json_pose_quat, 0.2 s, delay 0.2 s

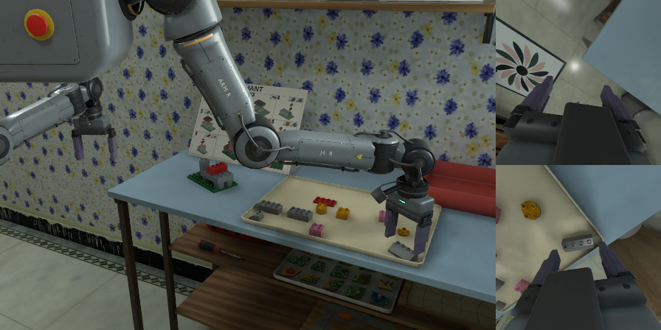R 144 -730 51, 0 0 -100, -82 -58 0, 76. L 446 126 131, 0 0 -100, 0 -100 0, 94. Base. Camera -807 -444 626, 92 8 -38, 8 -100 -1
{"right": {"position": [0.144, -0.730, 0.051], "rotation": [0.002, -0.888, 0.460, 0.000], "gripper": 0.076}, "left": {"position": [0.446, 0.126, 0.131], "rotation": [0.000, 1.000, 0.000, 0.000], "gripper": 0.094}, "base": [0.000, 0.000, 0.000]}

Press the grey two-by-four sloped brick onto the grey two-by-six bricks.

{"right": {"position": [0.145, -0.730, 0.041], "rotation": [0.000, -0.888, 0.460, 0.000]}}
